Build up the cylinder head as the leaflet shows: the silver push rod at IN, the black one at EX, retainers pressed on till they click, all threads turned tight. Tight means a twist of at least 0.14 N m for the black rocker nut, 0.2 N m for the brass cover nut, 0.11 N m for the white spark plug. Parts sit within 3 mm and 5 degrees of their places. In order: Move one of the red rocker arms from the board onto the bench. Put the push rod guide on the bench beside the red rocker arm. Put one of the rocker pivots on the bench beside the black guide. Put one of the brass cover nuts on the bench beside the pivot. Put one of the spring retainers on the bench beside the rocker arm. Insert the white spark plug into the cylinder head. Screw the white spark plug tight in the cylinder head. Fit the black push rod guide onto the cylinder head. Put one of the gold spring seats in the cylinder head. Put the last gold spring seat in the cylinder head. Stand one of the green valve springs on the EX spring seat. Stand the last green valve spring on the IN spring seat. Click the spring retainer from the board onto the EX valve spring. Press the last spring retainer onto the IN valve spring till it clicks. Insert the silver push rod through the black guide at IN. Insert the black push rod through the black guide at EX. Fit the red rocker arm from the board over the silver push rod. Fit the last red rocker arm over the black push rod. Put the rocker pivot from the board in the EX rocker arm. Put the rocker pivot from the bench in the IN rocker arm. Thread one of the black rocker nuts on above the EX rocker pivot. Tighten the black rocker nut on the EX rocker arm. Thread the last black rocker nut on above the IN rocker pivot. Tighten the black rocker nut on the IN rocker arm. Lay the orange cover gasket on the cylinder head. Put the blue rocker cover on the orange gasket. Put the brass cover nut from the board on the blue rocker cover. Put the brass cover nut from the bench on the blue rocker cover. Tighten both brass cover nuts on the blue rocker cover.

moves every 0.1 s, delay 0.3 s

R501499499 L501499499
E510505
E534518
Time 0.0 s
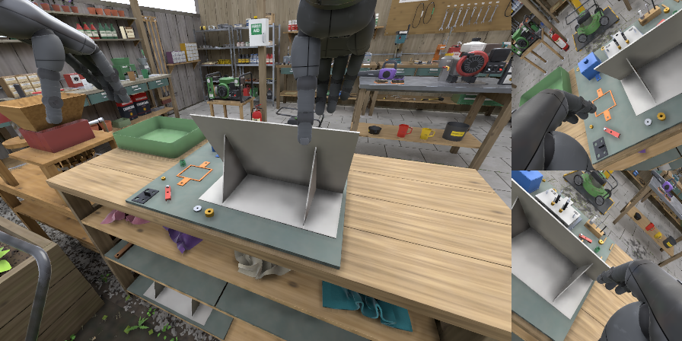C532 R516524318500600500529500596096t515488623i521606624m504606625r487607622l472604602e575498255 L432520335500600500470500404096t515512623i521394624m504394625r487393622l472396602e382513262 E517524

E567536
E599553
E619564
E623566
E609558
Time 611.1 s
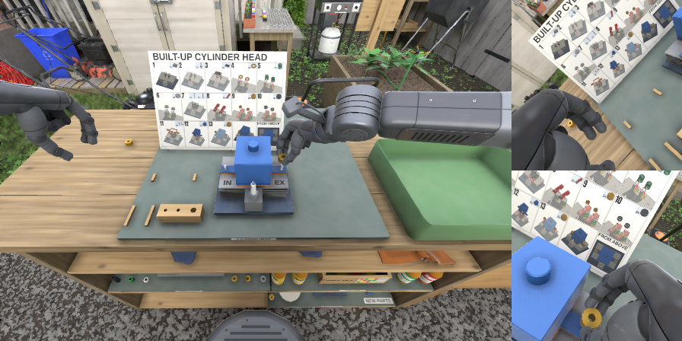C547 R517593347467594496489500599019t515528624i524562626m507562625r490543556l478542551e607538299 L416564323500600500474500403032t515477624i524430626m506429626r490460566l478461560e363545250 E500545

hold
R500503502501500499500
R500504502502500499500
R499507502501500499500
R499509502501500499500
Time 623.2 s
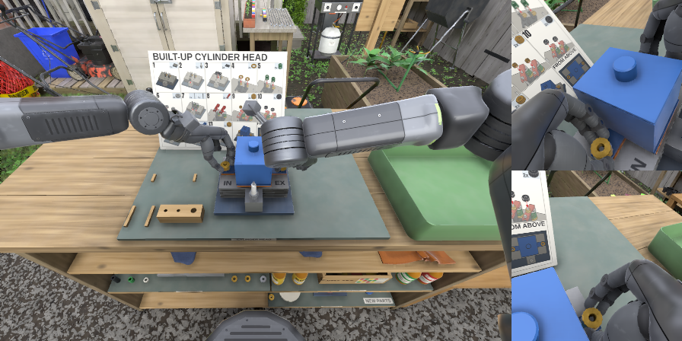C548 R517600346478594525574500567021t514527624i525563626m506563625r490543556l478542551e585540312 L478599347529594481444501417020t516473625i524439626m506437625r490457556l478459551e389537297 E500545

R499501504500466500500 L498501501500465500500t500501500i500499500
R499500504500465501500t501500500i500503500m500502500r500499502l500499501 L498500502500464500500
R499501504499463501500t501502500i499502500m500501500r500498506l501498505e534496474 L500500501500463500500
R499501504499461500500r500499504l500498504 L500501500500461500500m500501500
R498501505499461500500r500497504l501498504 L500501500500460500500
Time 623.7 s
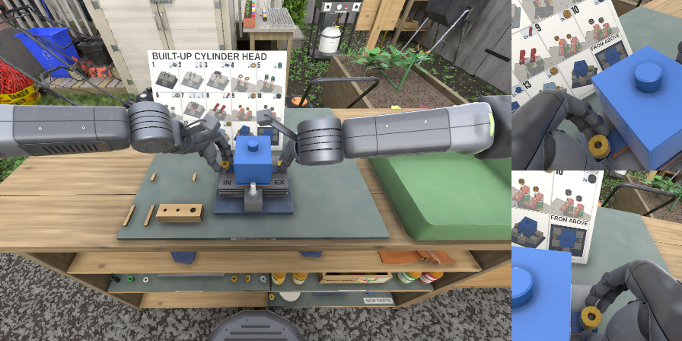C548 R517600346468594510529500596027t514524624i525566626m506567625r490543556l478542551e602542303 L478600346534594498495500400026t516475625i525435626m506433625r490457556l478459551e390540298 E500545

R498502505499464500500r500498504l501498503e513488485 L500502501500464500500m500501500e533491520
R498501506500467500500l501499503 L501502501499467500500t500499500i500499500r500501501l500500501
R498500505500469500500 L501503500499468500500i499497500r500502504l500500503
R499502504500475500500t501505500i500493499m500495500r500501503l500501502e509511494 L501503500499475501500t499494500i499507500m500504501r500502510l501502509e529493513
Li499507500
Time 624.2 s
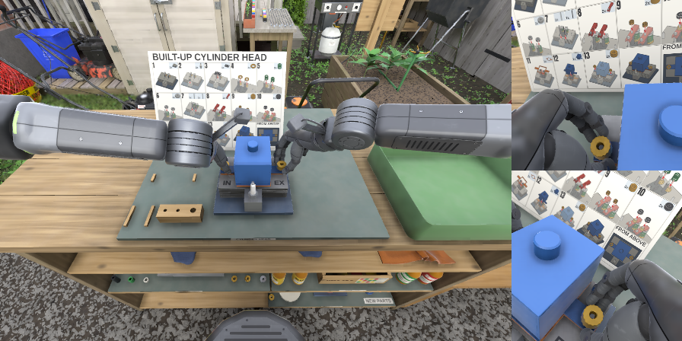C547 R516600347469594487463501593026t514526624i524568626m506567625r490539563l479538557e607540299 L478600346528594521558500419025t516475625i525435626m506434625r490457556l478459551e405539309 E500545

R500500503500498500500t501500500i500494500m500495500 L500501501499499500500t500494500i500508499m500505500
R499500502500502500500t500502499i500499499m500499499 L499502501t501495499i500504499m500502499l500500501
R500501502500508500500t501509498i499496499m500496498r500500498l500500499 L500502501500508500500t501489496i499507497m500504497r500500498l500500498
R501501501500519500500t501517496i499494498m500494497r500500497l500500497e512485487 L500502502500519500500t501482494i498509496m500507496r500500497
R501501500500527499500t502518495i498491498m500492497r500500497l501500497 L499502503500528499500t501481494i498510496m500508497l501500497
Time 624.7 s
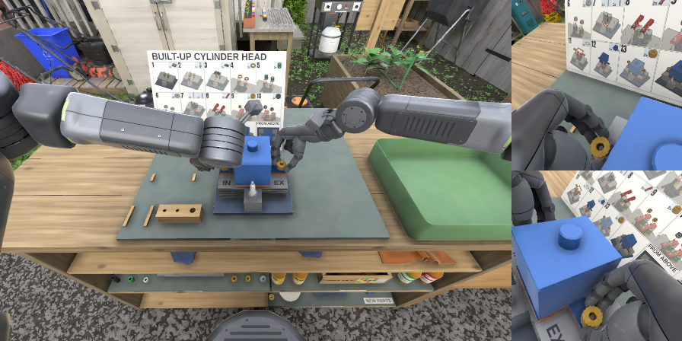C548 R516600347473594479440500580021t515527625i524563626m506564626r490540566l479539559e607544299 L478599346521594527578500437019t515472625i524438626m506437626r490459566l479461560e412539311 E500545

R500501500500532499500t501513496i499492497m500493497r500500497 L498501503500533499500r500500497e462495478
R499501500500535500500t501511497r500500497l501501498 L498501503500535500500r500500497l501499498
R500501500500537501500t502513496i498491497m499492497r500500497l501501498 L499501504499536500500l501499498
R500500500500538501500t502515495i498491497m499491496r500500497l500500498 L499501504499537499500r500499497l500500498e467497473
R499500500500538500500r500500497l500500498 L499502504500537499500l500500498e473494475
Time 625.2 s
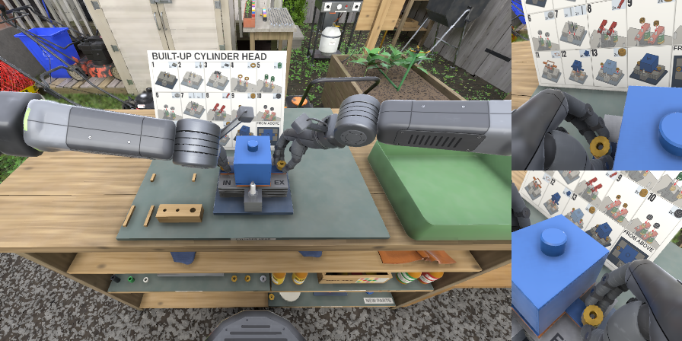C548 R517600346468594492477500597019t515530624i524563625m507564625r490540562l479539556e607540299 L478600346531594516545500411017t515471624i525439626m506437625r490459562l479461556e397540304 E500545

R499500500500537499500m500492497l500500498 L500502503500537500500e480490479
R499500500500536500500r500501498l500501498 L500502504499536500500r500499497l500499498
R499500500500533500500 L500502504499533499500
R498500500500530500500t502515496r500501498l500501499 L500501504500530499500
R498500501500527499500t501510498i499495499m500496499e470491512 L500501505500527500500t501487497i498508498m500506498l500500499
